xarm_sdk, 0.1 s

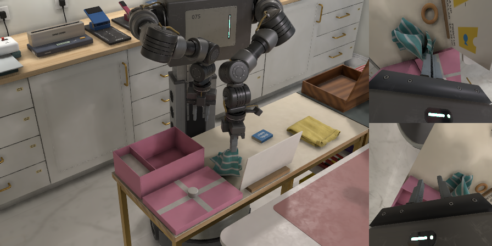R 325 -104 137, -3 -2 -100, 37 93 -3, 34. L 554 -58 137, 0 -1 -100, 98 -17 0, 2. Base. Camera 1737 -578 1053, -81 23 -54, 28 96 -1
right.set_servo_cartesian([325.4, -103.8, 137.3, -178.5, -1.4, 158.0])
right.set_gripper_position(262)
left.set_servo_cartesian([554.0, -58.0, 137.2, 179.8, 0.3, 80.0])
left.set_gripper_position(17)
base.move(0.0, 0.0, 0.0)

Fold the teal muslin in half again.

right.set_servo_cartesian([325.5, -103.9, 137.4, -178.5, -1.4, 158.0])
left.set_servo_cartesian([553.8, -58.1, 137.1, 179.9, 0.3, 80.0])
left.set_gripper_position(38)
